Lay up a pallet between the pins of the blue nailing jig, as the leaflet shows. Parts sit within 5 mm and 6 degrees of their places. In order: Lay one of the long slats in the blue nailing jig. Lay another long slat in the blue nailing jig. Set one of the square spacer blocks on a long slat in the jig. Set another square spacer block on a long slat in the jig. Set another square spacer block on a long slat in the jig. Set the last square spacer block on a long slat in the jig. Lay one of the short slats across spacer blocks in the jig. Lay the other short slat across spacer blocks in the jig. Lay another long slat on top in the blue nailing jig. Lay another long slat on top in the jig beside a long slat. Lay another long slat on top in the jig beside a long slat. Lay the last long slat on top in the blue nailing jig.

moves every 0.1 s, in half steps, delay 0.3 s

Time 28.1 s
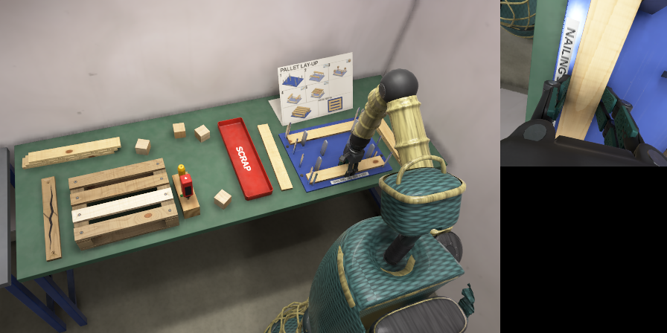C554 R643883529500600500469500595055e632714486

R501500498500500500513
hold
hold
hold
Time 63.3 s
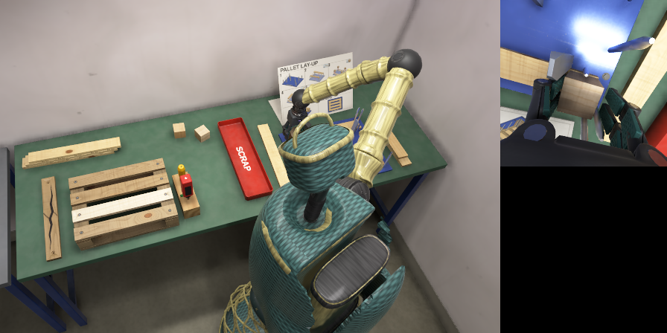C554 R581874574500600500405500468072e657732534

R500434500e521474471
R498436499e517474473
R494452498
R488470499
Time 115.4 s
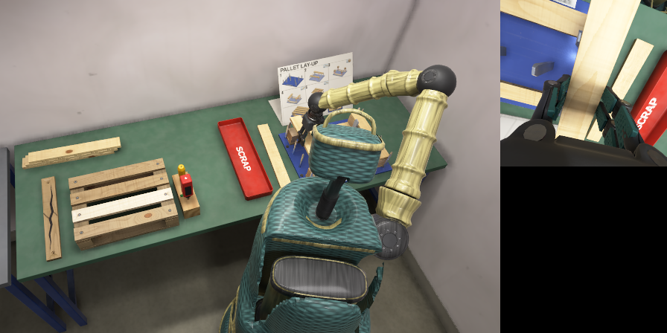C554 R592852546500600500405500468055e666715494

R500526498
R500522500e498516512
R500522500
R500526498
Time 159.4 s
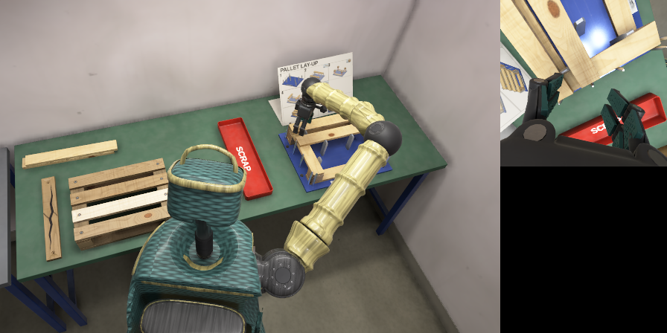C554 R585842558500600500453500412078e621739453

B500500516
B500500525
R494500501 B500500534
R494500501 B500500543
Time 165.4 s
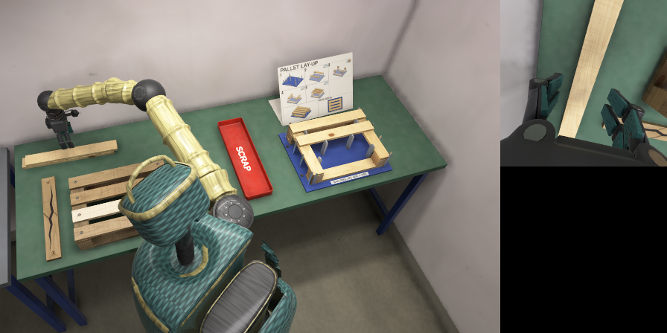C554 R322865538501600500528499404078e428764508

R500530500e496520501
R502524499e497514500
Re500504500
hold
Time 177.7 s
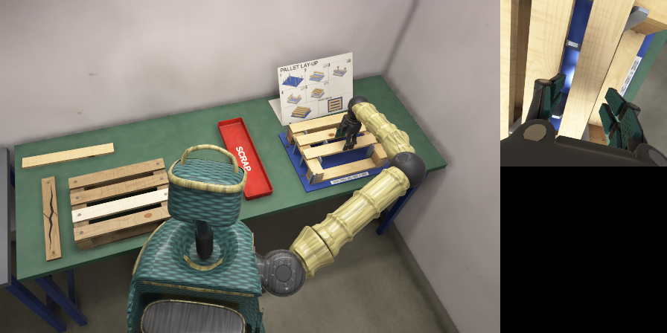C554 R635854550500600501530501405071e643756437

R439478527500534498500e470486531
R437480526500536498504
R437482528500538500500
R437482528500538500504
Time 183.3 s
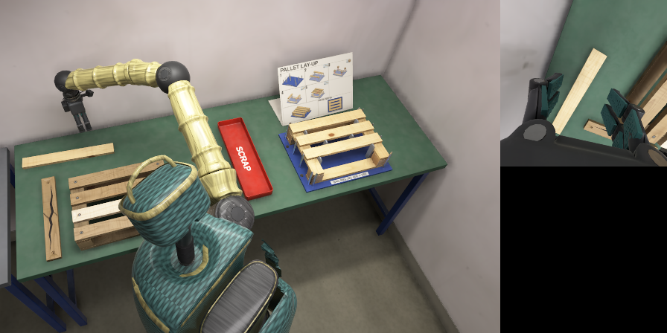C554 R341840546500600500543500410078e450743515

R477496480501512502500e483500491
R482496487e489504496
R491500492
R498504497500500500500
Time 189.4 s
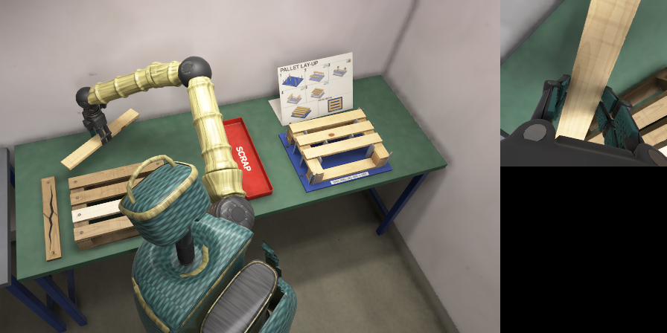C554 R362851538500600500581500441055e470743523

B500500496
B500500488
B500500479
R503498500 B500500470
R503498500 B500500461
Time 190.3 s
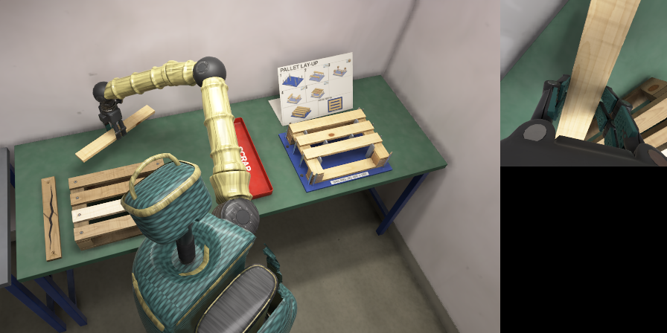C554 R383851550500600500574500432055e492743523

B500500428
R502498497 B500500425
B500500421
B500500420
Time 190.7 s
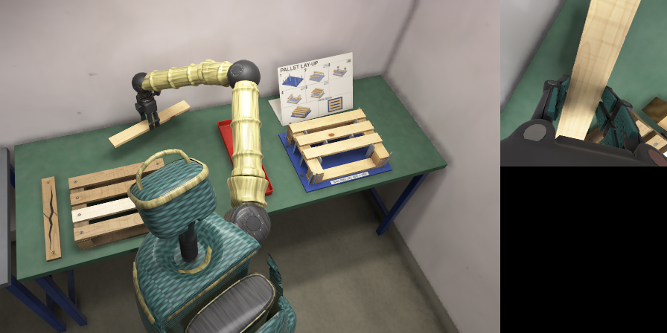C554 R423851566500600500560500420055e527743519

B500500418
B500500418
B500500418
B500500420
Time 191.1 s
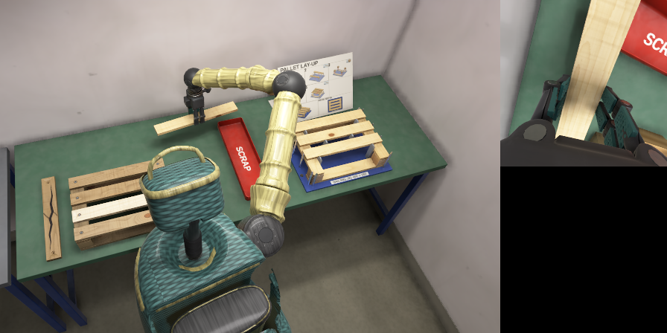C554 R477851575500600500539500408055e566743504

B500500424
B500500427
B500500432
B500500438
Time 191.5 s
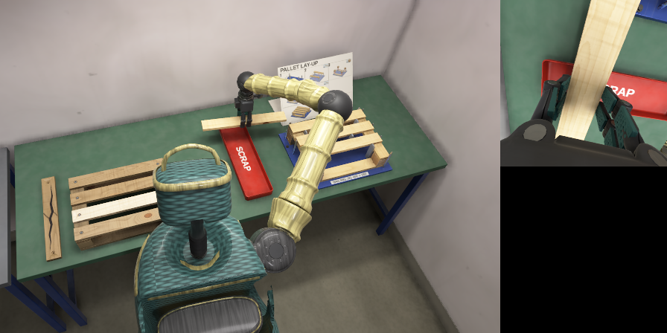C554 R532851570500600500515500401055e601743480

R496498500 B500500445
B500500452
B500500459
R496498501 B500500468
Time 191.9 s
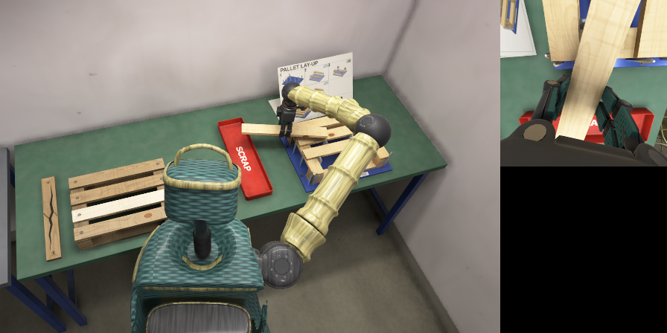C554 R575851556500600500495500400055e624743456

B500500476
R496498503 B500500485
R495498503
hold
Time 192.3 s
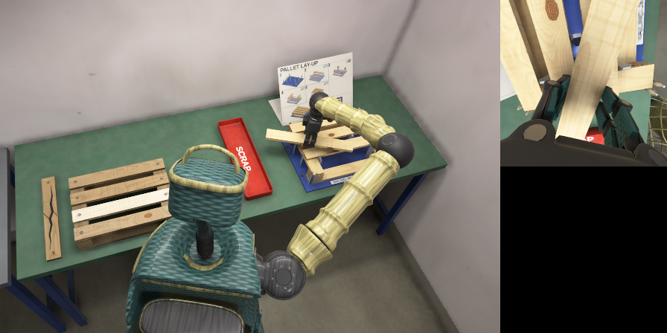C554 R597851545500600500484500401055e633743441

hold
hold
hold
R507498496
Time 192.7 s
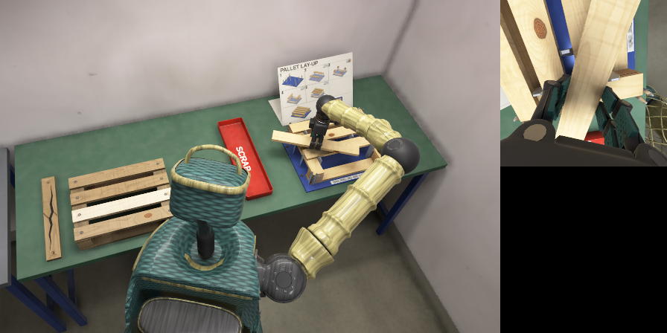C554 R600851543500600500482500402055e634743440

R517498494500498500500
R532496489500494500500
R550496483500488500500
R565498478500478500500
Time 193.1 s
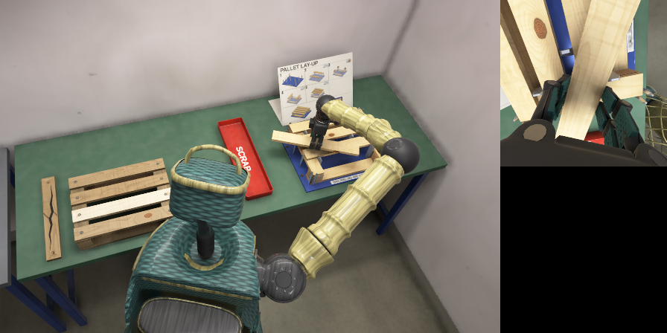C554 R601851543500600500483500402055e635743439

R573498476500470500500e540518458
R576496473500468500500e544524456
R578496473500468500500
R578496475500468500500
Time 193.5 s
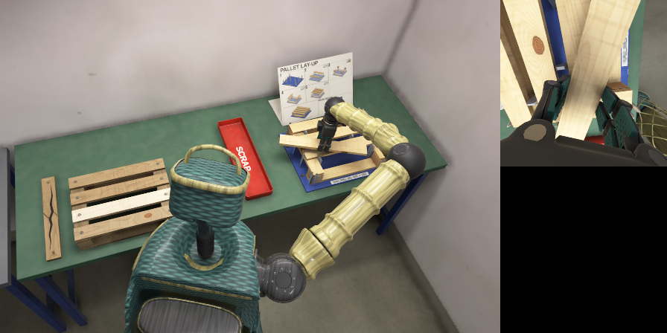C554 R613851539500600500496500400055e642745432

R576496473500468500500
R566496475500476498500
R555496480500484498500e521514473
R538496488
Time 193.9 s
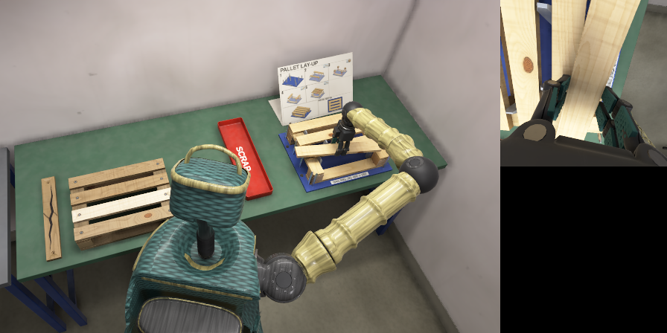C554 R630850534499600500521501402055e650749422

R523498493500498500500
R510500498
R502502498
R498502498
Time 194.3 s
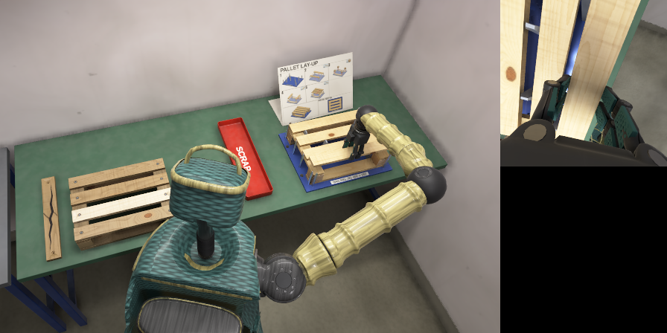C554 R641850530500600500531500405055e653751418

hold
R498500500
hold
R496498501500498500500
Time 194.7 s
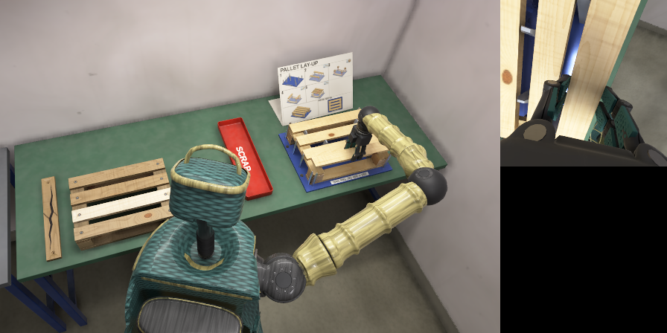C554 R642851530500600500531500405055e653751418

hold
hold
hold
hold
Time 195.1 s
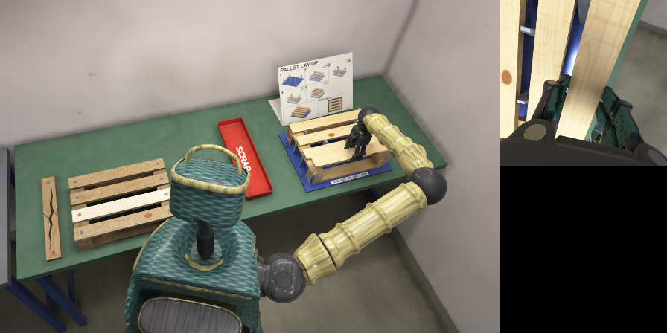C554 R642851530500600500532500405055e653751418

hold
R500496498
hold
R500498498
R500498498
hold
R498502498
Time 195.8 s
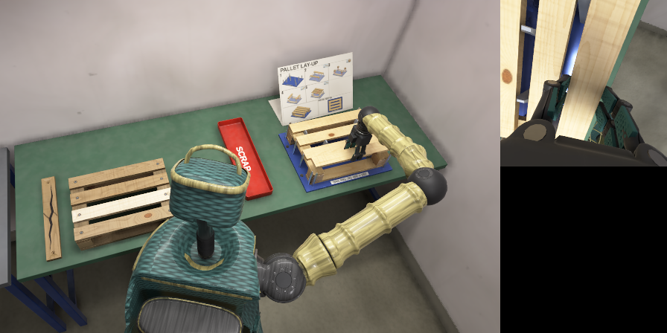C554 R642851530500600500532500405055e653751418

R498508498
R500516498
R500522500
R500524500
R498522498
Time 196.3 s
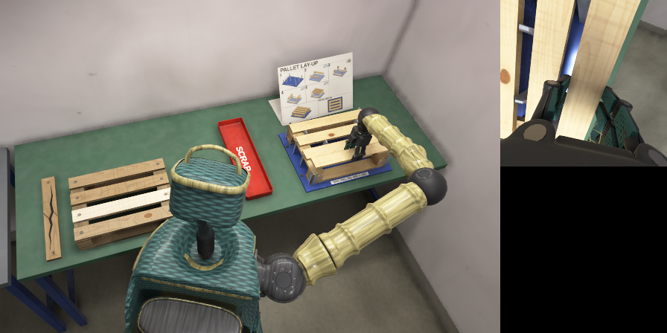C554 R642853530500600500532500405055e653752418

R498520498
R498520498
R498518500
R498514500e501510504
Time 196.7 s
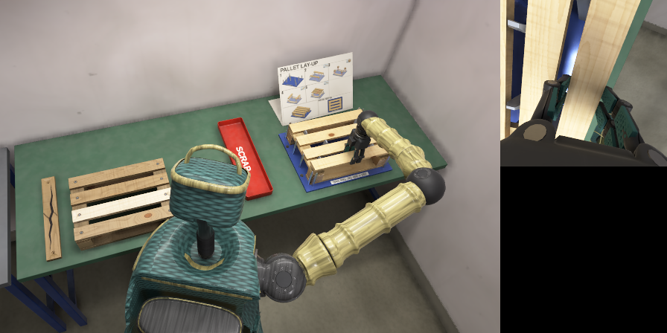C554 R643858530500600500532500405055e653754420

R498508498e502510502
hold
R498500498
R498500500
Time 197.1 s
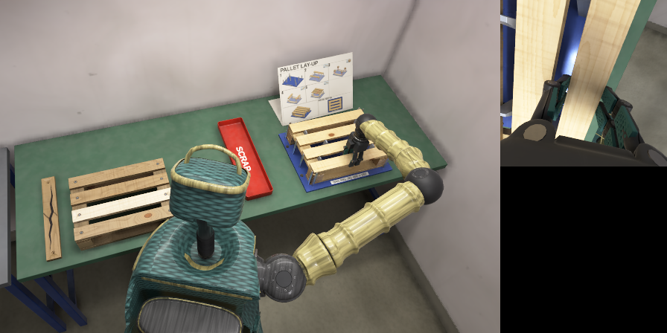C554 R643862530500600501532500405055e653756420

hold
R498500500498500500513
hold
hold
R500500498
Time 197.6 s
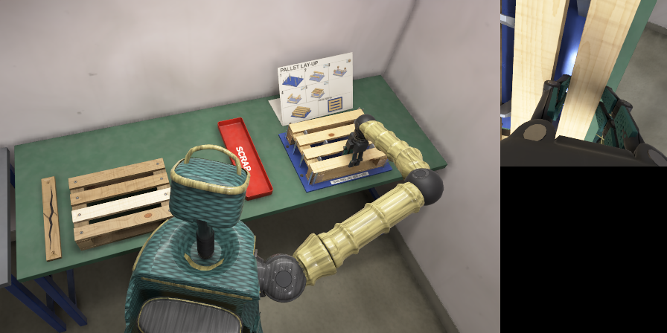C554 R642862530500600501532501405055e653756420

R500494498
R500486498
R498470500
R498450500
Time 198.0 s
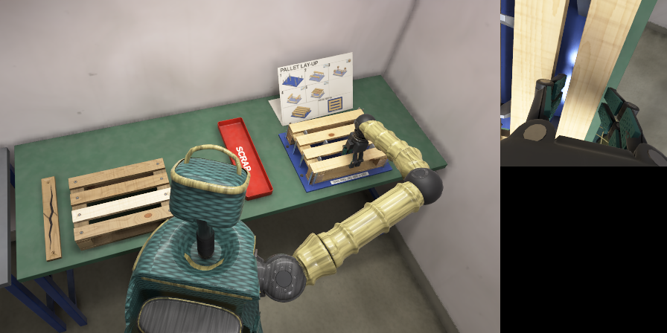C554 R643863530500600500532500405068e653756420

R498428500500500500521e502476483
R498412498e502472481
R493402495500500500527e501464475
R482402485e501460469
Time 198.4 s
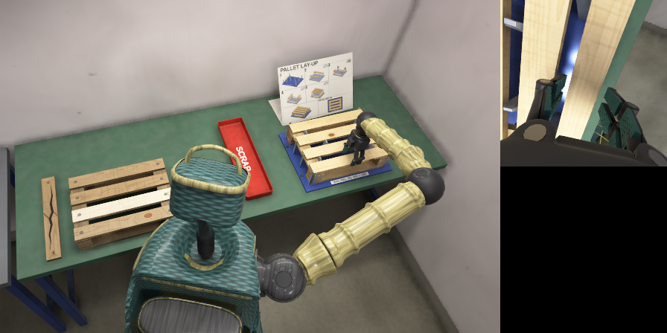C554 R643855530500600500532500405068e653752418

R468414468e506464460
R452436449e512472450
R446462442
R452482447
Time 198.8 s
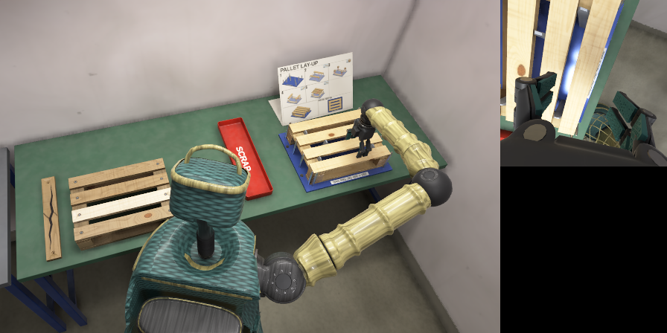C554 R640834527500600500532500405095e654744410

R462496459
R474500473
R484502485
hold
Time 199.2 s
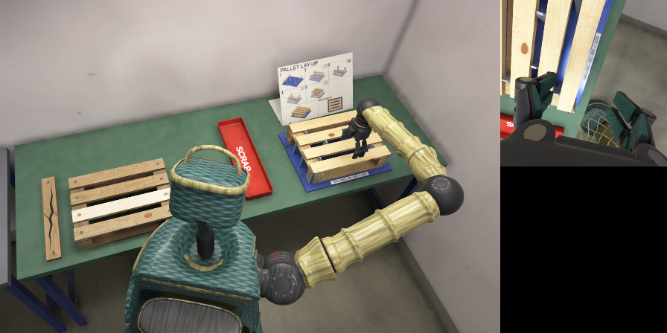C554 R630827516501600501532500405095e657741401

hold
R498498500
hold
hold
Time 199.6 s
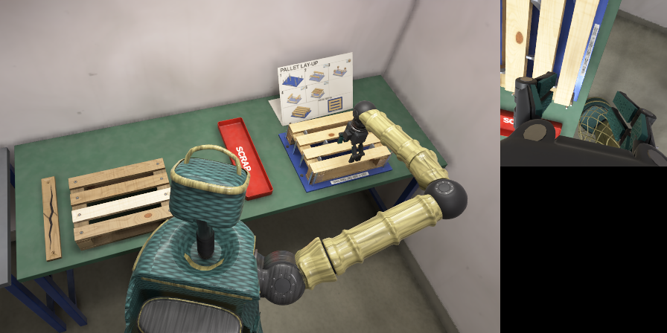C554 R628827513500600500532500405095e657740400

hold
R497498503
hold
hold
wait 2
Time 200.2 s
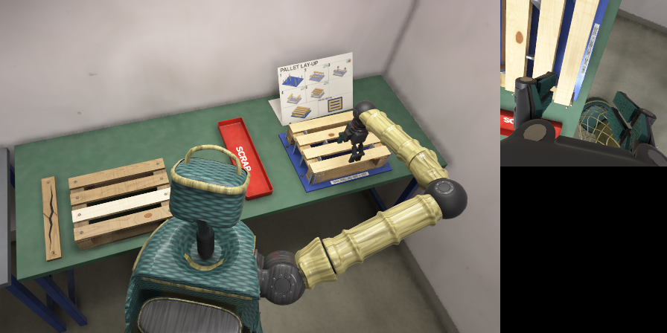C554 R627827513500600500532500405095e657740401

hold
R500500498
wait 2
R498498500
hold
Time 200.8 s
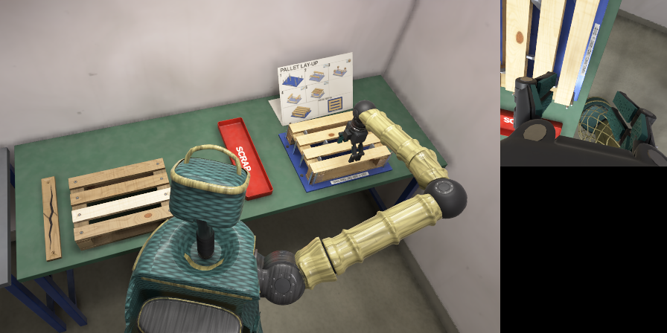C554 R628827513500600500532500405095e657740400

hold
hold
hold
hold
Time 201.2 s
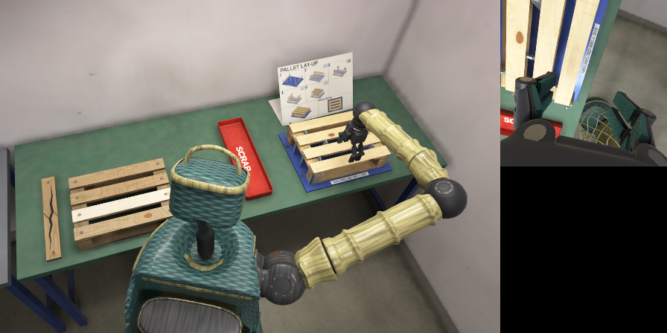C554 R628827513500600500532500405095e657740400

hold
hold
hold
hold
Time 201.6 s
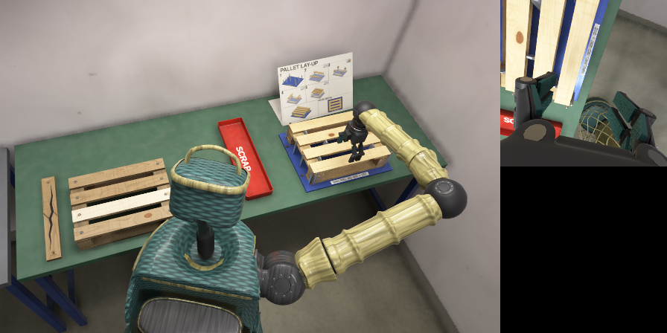C554 R628827513500600500532500405095e657740400

done
